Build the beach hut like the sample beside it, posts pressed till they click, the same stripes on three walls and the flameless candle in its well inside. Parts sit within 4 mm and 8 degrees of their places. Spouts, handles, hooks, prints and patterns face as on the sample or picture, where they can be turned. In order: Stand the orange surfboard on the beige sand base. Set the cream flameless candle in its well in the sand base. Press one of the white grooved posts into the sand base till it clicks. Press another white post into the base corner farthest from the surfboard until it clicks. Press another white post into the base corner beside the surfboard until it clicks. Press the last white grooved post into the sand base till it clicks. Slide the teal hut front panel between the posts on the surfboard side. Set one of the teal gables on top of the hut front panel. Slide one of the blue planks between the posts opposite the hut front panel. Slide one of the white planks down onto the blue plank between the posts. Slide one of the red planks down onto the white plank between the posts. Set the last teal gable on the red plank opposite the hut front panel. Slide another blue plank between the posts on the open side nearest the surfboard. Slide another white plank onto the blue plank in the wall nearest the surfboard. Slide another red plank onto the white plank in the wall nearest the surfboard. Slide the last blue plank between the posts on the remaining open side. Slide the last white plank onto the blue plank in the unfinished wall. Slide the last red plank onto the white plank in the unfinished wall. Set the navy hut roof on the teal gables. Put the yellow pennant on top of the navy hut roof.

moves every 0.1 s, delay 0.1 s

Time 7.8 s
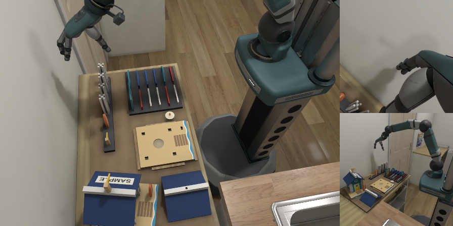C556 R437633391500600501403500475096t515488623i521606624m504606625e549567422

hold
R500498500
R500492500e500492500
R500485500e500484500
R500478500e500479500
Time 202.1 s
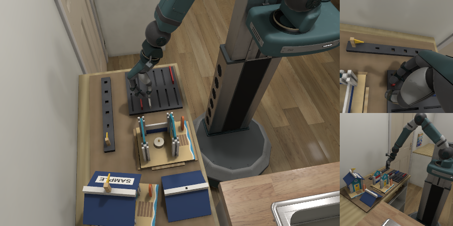C556 R475685392525591467411535529014t516533624i521563625m504562625e537556417

R494521514506483508500
R494520514507484509500
R494520514507484509500
R495519514508484508500
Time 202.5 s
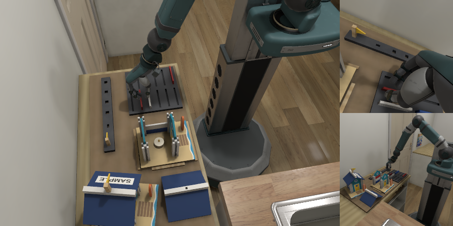C556 R472694398520596482403521508014t516533624i521563625m504562625e532561419

R495518513508485508500
R495516512508486508500
R497513510506489506500
R498508507505493504500
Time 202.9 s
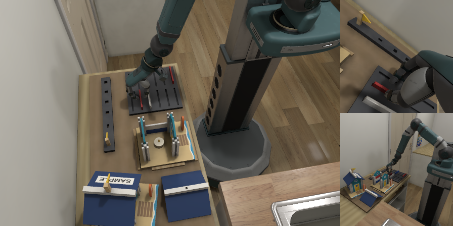C556 R469701404511599497401510488014t516533624i521563625m504562625e528567420

R499504504502496502500
hold
R500500500500500500500
hold
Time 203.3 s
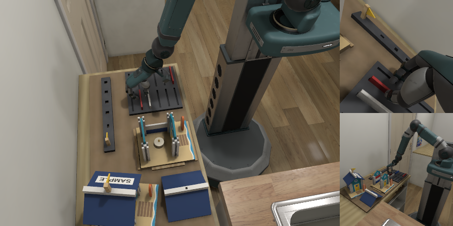C556 R469703405508600500402508484014t516533624i521563625m504562625e527567420

R500501500t500501500
R500505500i500499500m500499500
R500510500
R499512499t500501500
R499511499
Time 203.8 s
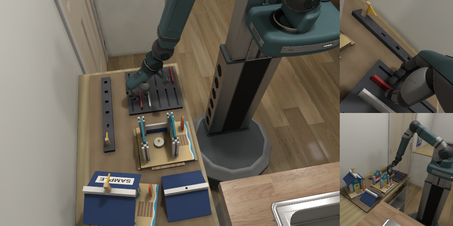C556 R469706405509600500402509484012t516534624i521562625m504561625e526570420

R500506500
hold
hold
Rt499502501i500497500m500496500
Rm500495500
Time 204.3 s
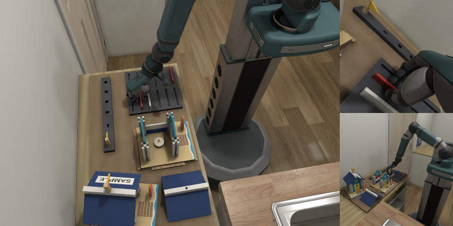C556 R469708405509600500402508484012t516535624i521562625m504561625e525572420

Rt499503500i500496500
Rt500505500i500496500m500495500
Ri500496500m500495500
Rt500499500i500496500m501500500
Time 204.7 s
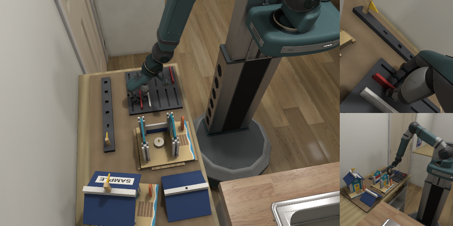C556 R469708405508600500402508484004t515538625i521557625m504556626e525572420

Ri500496500m500501499
Rt500504499i500500499m500498499
Rt500507498m500496499
hold
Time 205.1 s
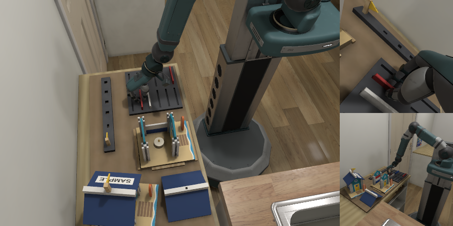C556 R469708405508600500402508484004t515537625i521555625m504556625e525572420

Rt501505499i500499500
Ri500498500
hold
R500499500
R500493500500500499500
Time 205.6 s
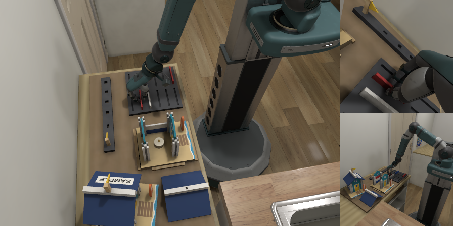C556 R469708405508600500402508484003t515538625i521556625m504556626e525571420

R501486499499501499500
R502478496497505497500
R503473493495510495500
R504473491493513493500
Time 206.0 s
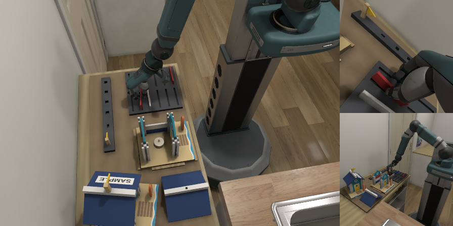C556 R469701404512599497401511488002t516538625i521557625m504555626e529565420

R505476490492515493500
R505478490492515493500
R505480490493515492500
R505482489493516492500
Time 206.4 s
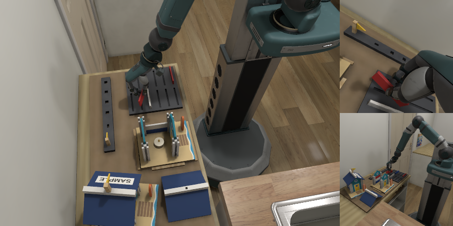C556 R472691399519597482403521508002t516538625i521557625m504555626e534558419

R505483489494516492500
R506484489494516492500
R506484489494516492500t499504499
R506484489495516492500
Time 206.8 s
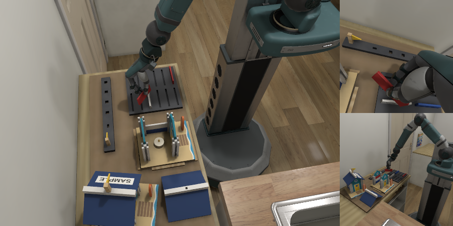C556 R474683394524592468410533528002t516538625i521557625m504555626e539554418

R506484488495516492500
R506484488496516493500
R506484488496517493500
R506484488497517492500
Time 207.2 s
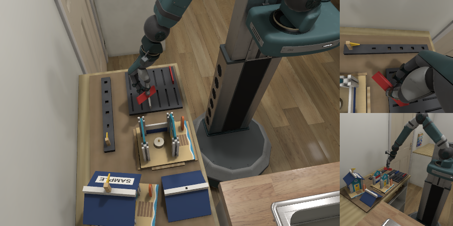C556 R477676389525586456423545546002t515538625i521557625m504555626e543550417

R506485488497517492500
R507487488498517493500
R507489488498517493500
R507492488499517493500
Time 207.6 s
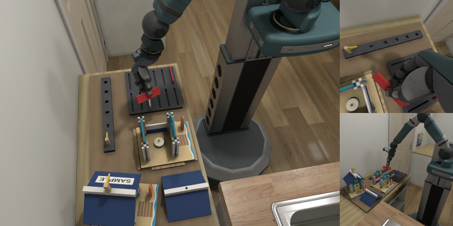C556 R479670384521582447443555561002t515538625i521557625m504555626e546548415

R507496487499517493500
R507501486500517493500
R508506487501517493500
R507513488501516493500
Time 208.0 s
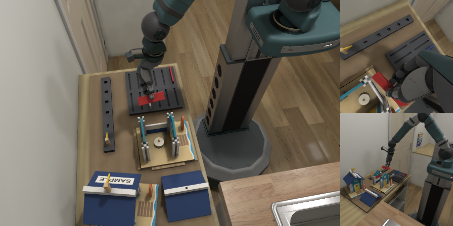C556 R482669378515579441466560572002t515538625i521557625m504555626e546549412

R506518489501515494500
R505518491501511496500
R503513494501507498500
R502507498
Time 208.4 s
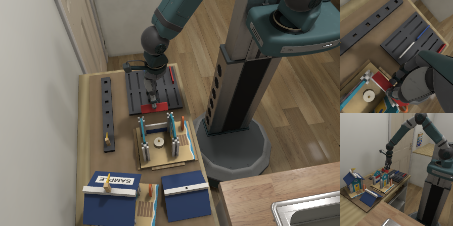C556 R484676374509580440485560578002t515538625i521557625m504555626e543553408

hold
R500500500500500500500
hold
hold
R500501500499498502500
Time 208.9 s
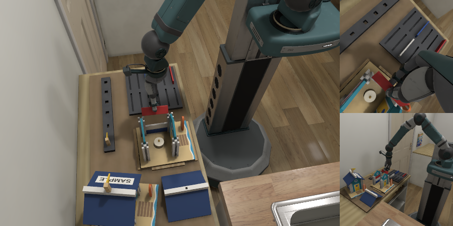C556 R484677373509580440487560579002t515538625i521557625m504555626e543553408

R500502501499496503500
R500503501498494504500
R499503501498495504500
R500504499499496503500
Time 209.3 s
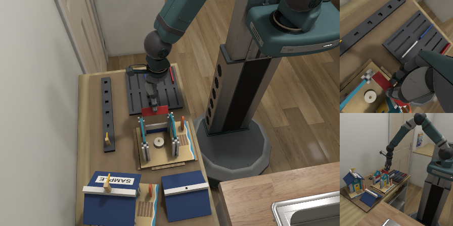C556 R484678374509579439478561576002t515538625i521557625m504555626e543553408

R500505497
R500505496
R500504497
R502502499
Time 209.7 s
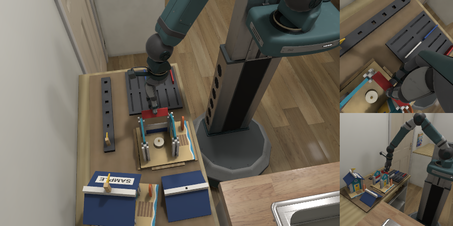C556 R484680372509579439476561575002t515538625i521557625m504555626e542554407

R502501500
R501501499500499500500
R500502499
R500501498
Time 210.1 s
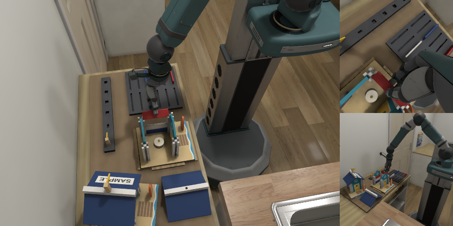C556 R485681372509579439475561575002t515538625i521557625m504555626e542554407

R500500497
R500500496
R500500496500499500500
R500501498
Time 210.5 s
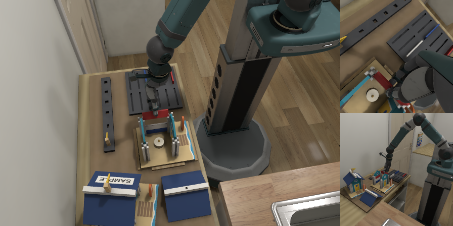C556 R485681371510579439475561575003t515538625i521556625m504554626e542554406

R500502500500500500500
hold
hold
R500501498
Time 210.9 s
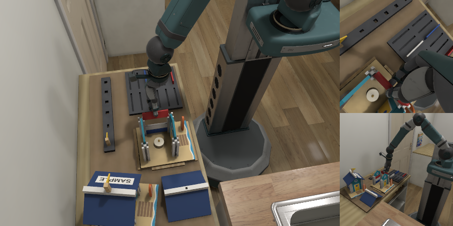C556 R485681371510579439475561575003t515537625i521556625m504554625e542554406

R500501496i500499500
R500501495500499500500t500504499
R501501495m500499500
R501502495i500499500
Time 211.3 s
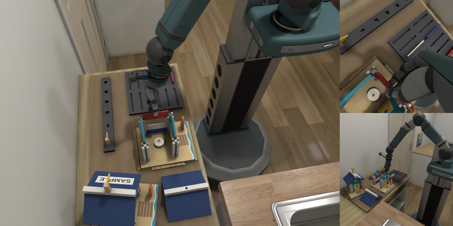C556 R485681370510579439474561575004t515537625i521557625m504555626e542555406

R501502495
Rm500497499
hold
hold
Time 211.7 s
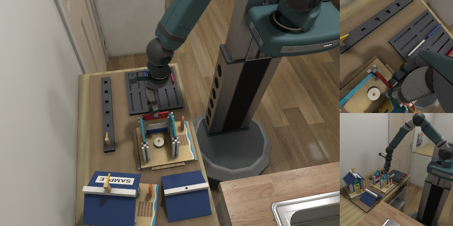C556 R485681370511579439474561575005t515537625i521557626m504557626e542555406

R501501496500499500500
R501501495
R501503495
R501506495
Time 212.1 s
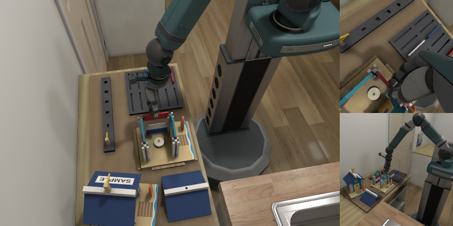C556 R485681370511579439474561575006t515536625i521557626m504557626e542555405

R501510496
R501514496
R500515497
R500514497
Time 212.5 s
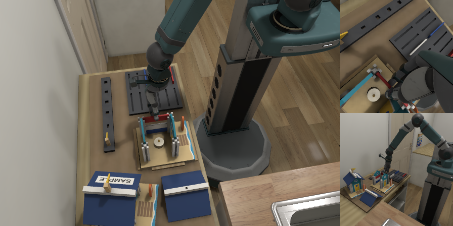C556 R485686370511579439474561575006t515535626i521556626m504556626e540558404

R501513497
R501511498t500504499i499500500m500497499
Rt500501500i500499500m500499500
Rt500499500i500501500m500501500
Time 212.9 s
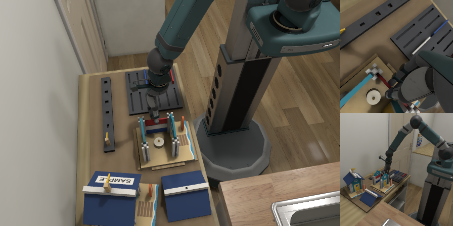C556 R485690370511579439474561575007t515535626i521557626m503556626e538560404

Rt500497500i501503500m500504500
Rt500495500i500505500m500506500
Rt500490499i500512500m500510500
R500501499t500494499i500513500m500507500
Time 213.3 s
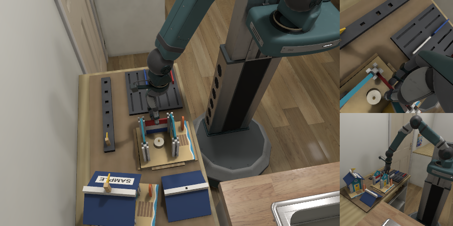C556 R485690369511579439474561575017t515530626i521562625m503562626e538560403

Rt500497499i500508500m501504499
Rt500501499i500499500
Rm500500499
hold
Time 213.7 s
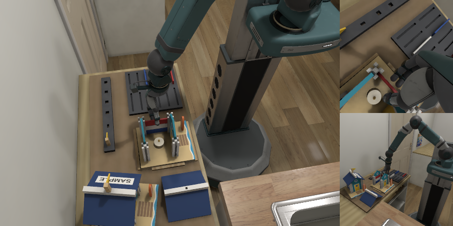C556 R485690369511579439474561575024t515528625i521567625m504566625e538561403

hold
R500492500
R500483501
R500471503500498501500
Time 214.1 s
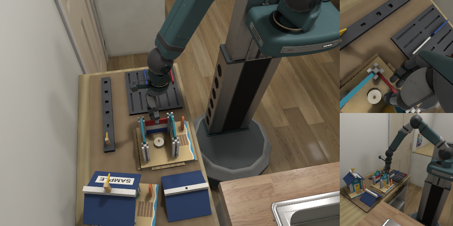C556 R485687369511579439474561575023t515528624i521566625m504566625e539558404

R499465507500496502500t500504500i500495500m500495500
R497470516500491504500
R495481523500486505500t500502500i500498500m500498500
R494494527501483506500t500501500i500499500
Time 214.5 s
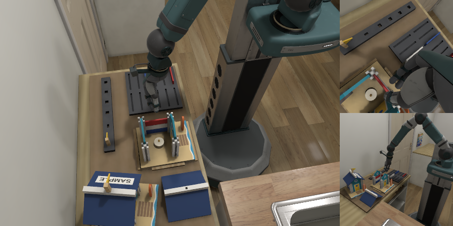C556 R484675375514579441461560570016t515531624i521562625m504562625e545550410

R493503527501482507500m501500500
R494509527502483507500i500498500m500499500
R494510527503483507500m500499500
R495511528503483507500t500501500m500499500
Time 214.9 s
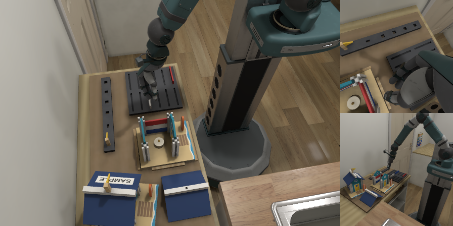C556 R482678387521583448439553559016t515531624i521561626m504562625e543550416

R494511527504483507500m500501500
R495511527504483507500t500501500m500499500
R495510527505484508500i500501500
R495510527505484508500
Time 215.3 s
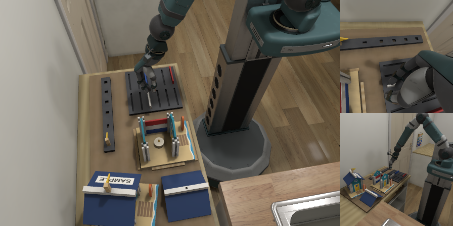C556 R479682398523588459421542544014t516532624i521561625m504562625e540551421

R495511526506484507500
R495511525507484507500
R495510525507484507500
R496510526508484507500
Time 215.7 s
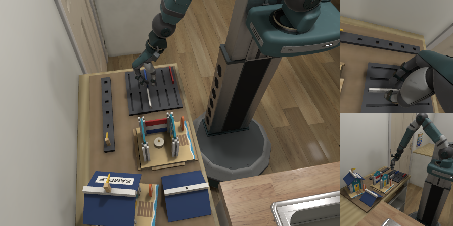C556 R477687410522594473408529527014t516532624i521561625m504561625e537554425

R496512525508484506500
R496513524509485506500
R495513524509485506500
R496515524510485506500
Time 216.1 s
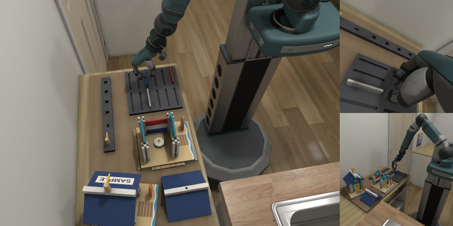C556 R476693420518598490402519509014t516532624i521561625m504561625e534557429

R496517524510485506500
R497518523510486506500
R497518521509488505500
R498515516507491504500
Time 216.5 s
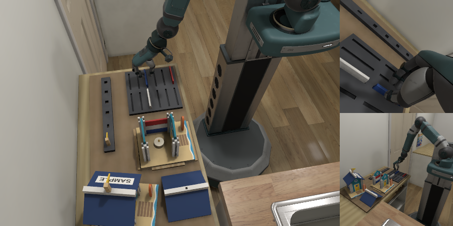C556 R474700430510599507401511490014t516532624i521561625m504561625e529563433

R499511511505494503500
R500505506503497501500
hold
hold
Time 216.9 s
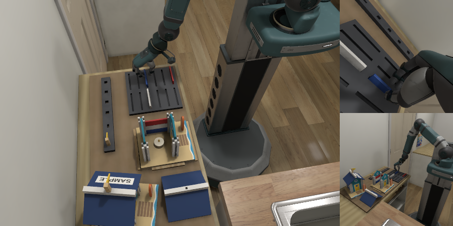C556 R473703434507599512402509485014t516532624i521561625m504561625e528565435

R500500500500500500500
hold
R498502500500500497500
R497504500500500494500
R497507499499501493500
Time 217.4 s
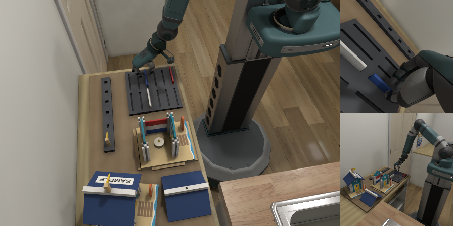C556 R473704434511599512402513485014t516532624i521561625m504561625e527566435

R498509499499501494500
R499510500
R499508500500500499500
R500505500
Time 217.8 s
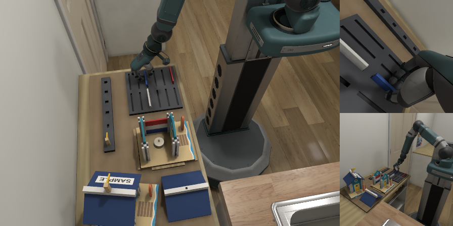C556 R472708434517598512403519486014t516532624i521561625m504561625e525569435

hold
hold
Rt500505500i500495500m500495500
hold
Rt499505500i500494500m500495500
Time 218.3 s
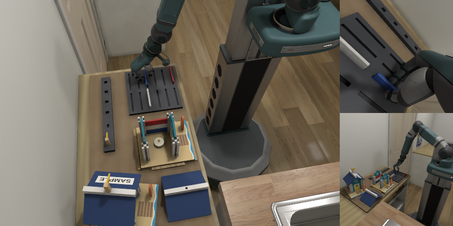C556 R472708434517598512403519486008t516535624i521558626m504558625e525570435

Rt499505500i500494500m500495500
Rt500505500i500494500m500495500
Rt500502499i500498499m500500499
Rt500503498m500500499
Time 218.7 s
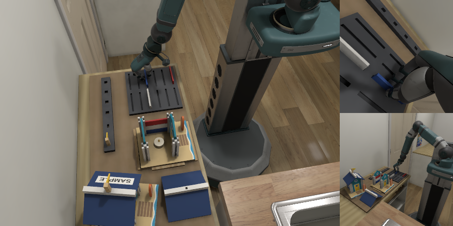C556 R472708433517598512403519486003t515537625i521554626m504555626e525569435

hold
hold
hold
R500493500
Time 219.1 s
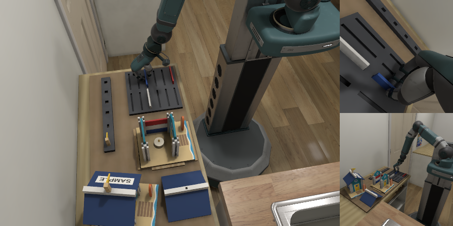C556 R472708434517598512403519486003t515537624i521555625m504556625e525570435

R500485499
R501476496500498500500
R503471491501496499500
R504471479502490497500
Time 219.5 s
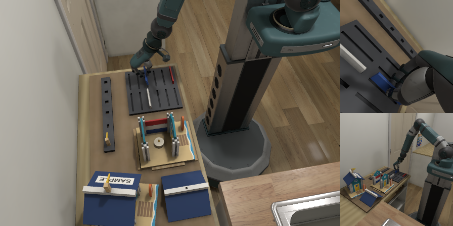C556 R473699432517598513403519483003t515537624i521555625m504556625e529562433

R506474468504485496500
R507478462504483496500
R508481460504482496500
R508482460504482496500
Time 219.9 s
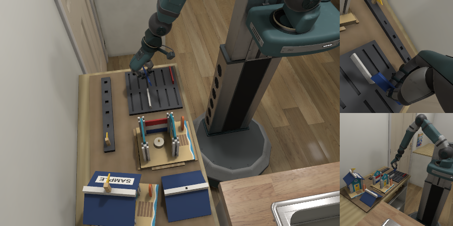C556 R476689418518596523411526462003t515537624i521555625m504556625e536555426

R508482460504482496500
R508482460504481496500
R508483460504481496500
R508483460504482497500
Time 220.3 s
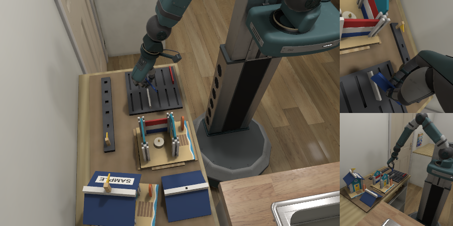C556 R479681402515593534426533441003t515537624i521555625m504556625e541552418

R509483460504482497500
R509483460504482497500
R508482460504482497500
R509482460504482497500
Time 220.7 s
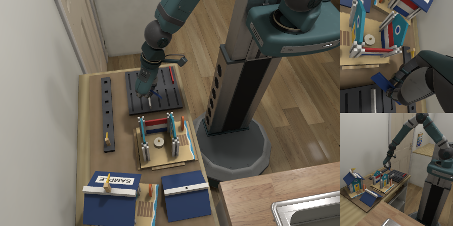C556 R482674386509590542446540426003t515537624i521555625m504556625e545550410

R509482460504482497500
R510483460504482497500
R510483460504482497500t501502500
R510482459504482497500
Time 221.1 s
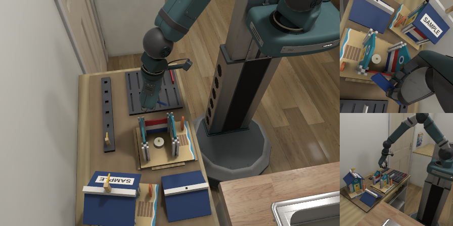C556 R485666369500587549470547417003t515537624i521555625m504556625e549550403

R509482459504482497500
R509482460504482497500
R509483460504482498500
R510491460504482498500
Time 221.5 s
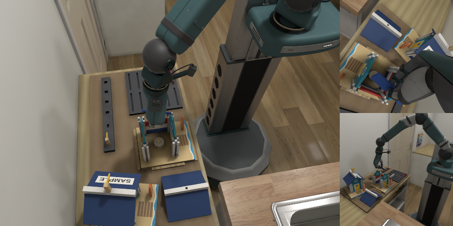C556 R488658352490584553495552415003t515537624i521555625m504556625e551552396

R510501461504483498500
R507519470503488498500
R504534482502493499500
R501539493
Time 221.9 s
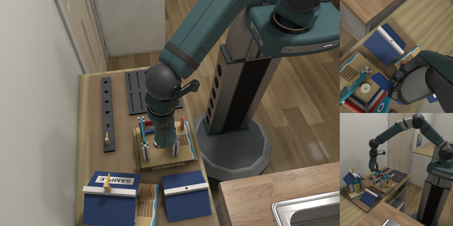C556 R491665340482582554512556418003t515537624i521555625m504556625e549561387

R500534498500499500500
R501525500
R501516500
R500508501
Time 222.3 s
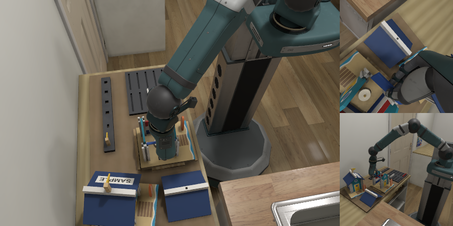C556 R491676339482582554513556418003t515537624i521555625m504556625e546567384

hold
hold
hold
R500502500500498500500
R500505500500497501500
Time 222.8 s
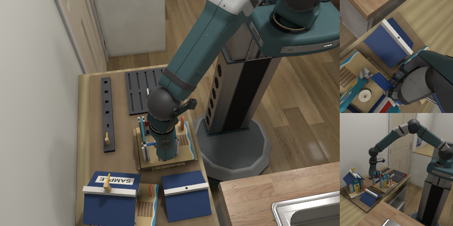C556 R491677339482582554513556418003t515537624i521555625m504556625e546567384

R500507501
R500506502500499500500
R499505503
R499503503500500500500
